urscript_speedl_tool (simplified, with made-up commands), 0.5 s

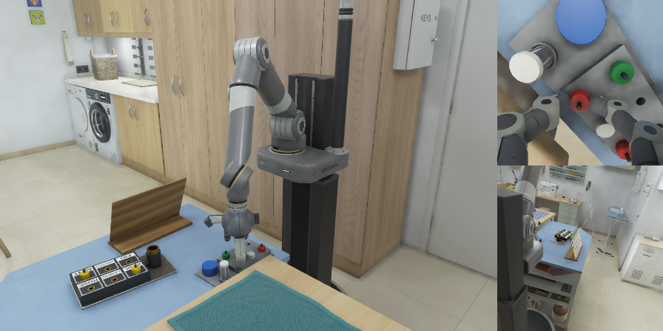R -40 691 1032, 0 100 0, -11 0 99, 21, tips 0 -24 176, 30 117 163, 0 20 178, -30 120 162. Base. Camera 737, -1 34 94, 100 1 0

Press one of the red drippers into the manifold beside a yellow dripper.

speedl(in_tool([0.056, 0.006, -0.109, 0.00, 0.00, 0.00]), a=5)
rq_move(246)
set_thumb([0.000, 0.006, 0.000])
set_index([0.000, -0.019, 0.015])
set_middle([0.000, -0.005, -0.001])
set_ring([0.000, -0.024, 0.017])
set_base([0.000, 0.000, 0.000])
